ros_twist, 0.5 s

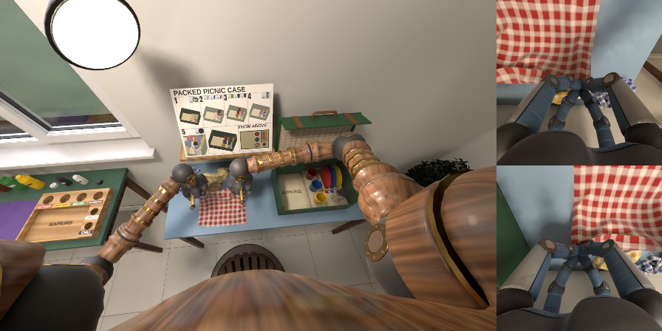R 500 -19 156, 15 0 -99, 71 70 11, 0, tips 0 -12 173, 9 -1 172, -1 8 171, -11 0 174. L 504 204 159, 15 -1 -99, -69 72 -11, 5, tips 0 14 175, 9 3 173, -1 -11 174, -11 -1 174. Base. Camera 105 -8 1007, 53 -7 -84, -13 -99 0

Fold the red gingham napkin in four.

right_twist: {linear: {x: 0.039, y: -0.002, z: -0.025}, angular: {x: 0.00, y: -0.07, z: 0.00}}
right_gripper: {position: 0.000}
right_thumb: {thumb_x: 0.000, thumb_y: 0.000, thumb_z: 0.000}
right_index: {index_x: 0.000, index_y: 0.000, index_z: 0.000}
right_middle: {middle_x: 0.000, middle_y: 0.000, middle_z: 0.000}
right_ring: {ring_x: 0.000, ring_y: 0.000, ring_z: 0.000}
left_twist: {linear: {x: 0.040, y: -0.001, z: -0.025}, angular: {x: -0.01, y: -0.09, z: -0.01}}
left_gripper: {position: 0.000}
left_thumb: {thumb_x: 0.000, thumb_y: 0.000, thumb_z: 0.000}
left_index: {index_x: 0.000, index_y: 0.000, index_z: 0.000}
left_middle: {middle_x: 0.000, middle_y: 0.000, middle_z: 0.000}
left_ring: {ring_x: 0.000, ring_y: 0.000, ring_z: 0.000}
cmd_vel: {linear: {x: 0.000, y: 0.000}, angular: {z: 0.000}}
